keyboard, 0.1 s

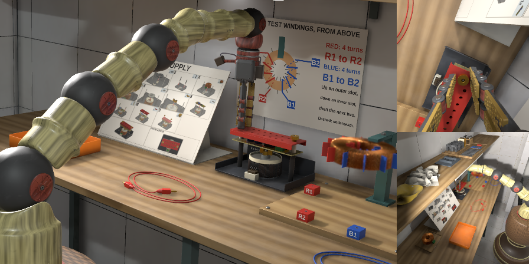R 152 438 1839, 0 100 -1, 25 1 97, 29. Base. Camera 585, 1 25 97, 100 -6 0

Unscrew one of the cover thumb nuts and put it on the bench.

> e12
